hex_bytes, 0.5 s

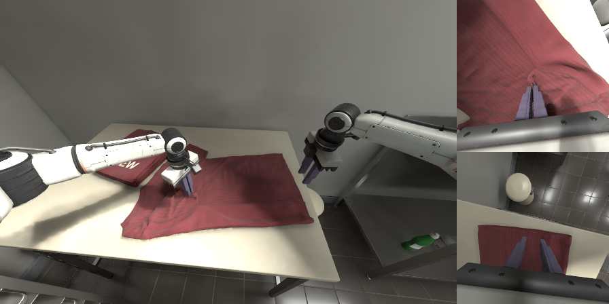R 287 452 366, 0 100 9, 0 9 -100, 36. L -159 530 350, 0 100 1, -50 1 -87, 5. Base. Head 0 42. Camera 560, 0 67 74, 100 0 0

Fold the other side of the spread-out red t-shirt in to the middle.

800800800800800800B877E969F7F87FD8027E1C7E800800800800800
